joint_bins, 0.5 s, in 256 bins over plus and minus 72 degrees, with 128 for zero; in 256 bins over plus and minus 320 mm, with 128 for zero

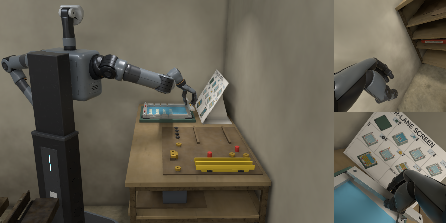R joints 35 65 -44 89 35 -80 91, 631 -459 974, 0 1 -100, 52 -86 -1, 18, tips 16 28 123, 25 62 125, 6 63 125, -14 63 122. L joints 21 85 -101 125 -37 -50 124, 292 261 787, 0 0 -100, -100 0 0, 30, tips 17 -24 124, 26 -70 125, 6 -70 125, -13 -41 66. Torso joints 736. Base. Camera -1345 -1153 1597, 87 37 -31, 40 -92 1

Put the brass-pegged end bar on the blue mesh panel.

135 120 124 117 126 125 133 8 128 128 128 128 128 128 128 128 128 128 128 128 128 128 128 128 128 128 128 80 128 128 128 128 128 128 128 128 128 128 128 128 128 128 128 128
